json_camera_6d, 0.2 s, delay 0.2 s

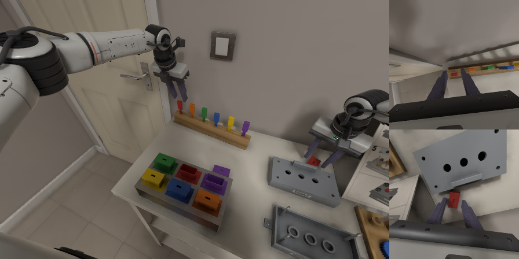R 438 107 568, 13 64 76, -66 -52 55, 46. L -64 -142 682, 17 48 86, 87 33 -36, 41. Base. Camera 502, 0 -73 -69
{"right": {"position": [0.438, 0.107, 0.568], "rotation": [-0.742, 0.570, -0.353, -0.658, -0.519, 0.546], "gripper": 0.046}, "left": {"position": [-0.064, -0.142, 0.682], "rotation": [0.457, -0.811, 0.364, 0.874, 0.332, -0.356], "gripper": 0.041}, "base": [0.000, 0.000, 0.000]}

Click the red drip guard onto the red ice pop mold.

{"right": {"position": [0.439, 0.114, 0.574], "rotation": [-0.742, 0.569, -0.354, -0.658, -0.519, 0.545], "gripper": 0.046}, "left": {"position": [-0.064, -0.142, 0.682], "rotation": [0.457, -0.811, 0.364, 0.874, 0.332, -0.356], "gripper": 0.041}, "base": [0.000, 0.000, 0.000]}
